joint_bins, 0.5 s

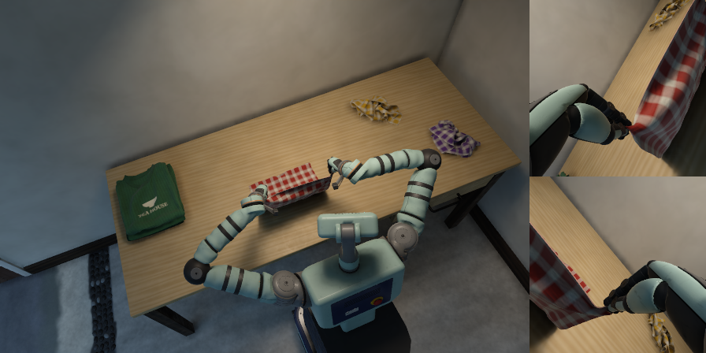R joints 110 74 -60 132 109 -107 113, 475 -134 1058, 14 1 -99, 99 9 14, 0, tips 11 39 105, 18 40 105, 3 42 107. L joints 101 87 -54 129 110 -81 69, 474 164 1058, 11 -6 -99, -88 46 -12, 0, tips 11 -38 103, 19 -42 105, 4 -37 105. Torso joints 152. Base. Camera -209 297 2394, 50 -11 -86, -36 -93 -9

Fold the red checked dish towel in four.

127 129 126 134 131 129 132 0 128 128 128 128 128 128 128 128 128 126 131 127 134 130 128 129 0 128 128 128 128 128 128 128 128 128 128 128 128 128
